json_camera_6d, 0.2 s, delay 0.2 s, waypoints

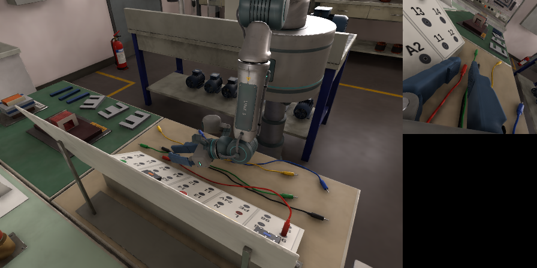R -90 57 866, -85 7 53, 34 -69 64, 20. Camera 1418, -4 -80 -60
{"arm": {"position": [-0.090, 0.057, 0.866], "rotation": [-0.403, -0.724, -0.560, 0.343, -0.687, 0.641], "gripper": 0.020}}

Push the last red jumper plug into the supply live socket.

{"arm": {"position": [-0.115, 0.067, 0.889], "rotation": [-0.396, -0.732, -0.554, 0.323, -0.676, 0.662], "gripper": 0.020}}
